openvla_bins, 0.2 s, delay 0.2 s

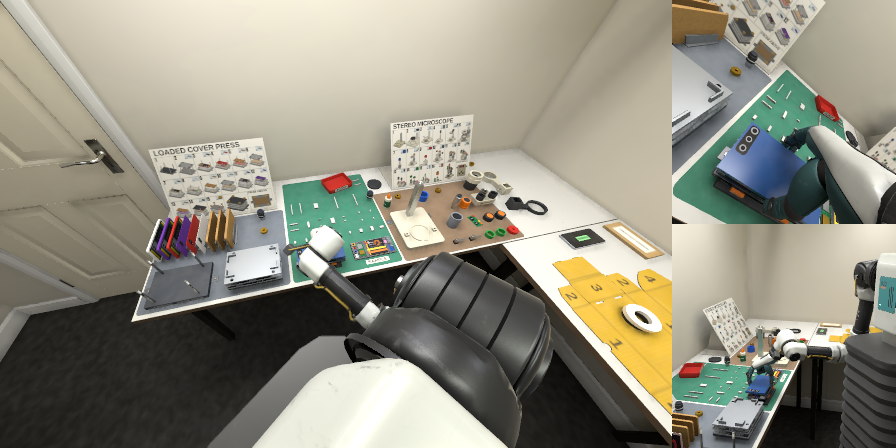R -57 96 792, 2 64 77, -23 -75 62, 73, tips 16 4 125, 24 93 126, 6 93 126, -10 43 56, -22 41 51. Base. Head -47 49. Camera 1505, 1 -65 -76

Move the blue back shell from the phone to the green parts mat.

130 103 150 128 128 128 156 128 124 130 128 130 128 128 130 129 128 128 128 128 128 128 128 128 128 128 128
